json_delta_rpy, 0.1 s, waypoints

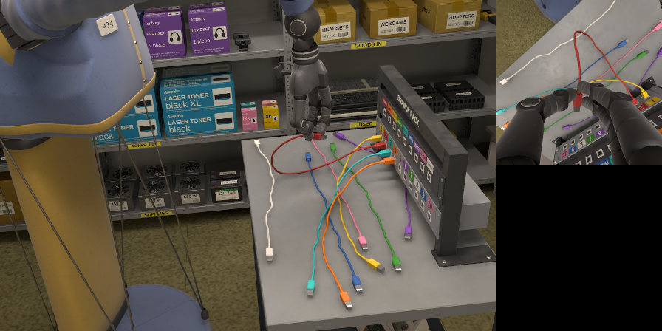R 670 -100 189, 5 6 -100, 37 93 8, 4, tips 0 -16 176, 15 5 177, -15 15 179. Base. Camera 882 -1335 802, -26 83 -49, 96 25 -7

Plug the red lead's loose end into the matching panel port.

{"arm": {"position": {"x": 24.2, "y": 70.8, "z": 10.9}, "rotation": {"roll": 1.8, "pitch": -0.4, "yaw": 12.5}, "grip": 0.00, "thumb": {"thumb_x": 0.0, "thumb_y": 9.6, "thumb_z": -3.7}, "index": {"index_x": 0.0, "index_y": -6.8, "index_z": -3.1}, "middle": {"middle_x": 0.0, "middle_y": -9.7, "middle_z": -4.0}}}
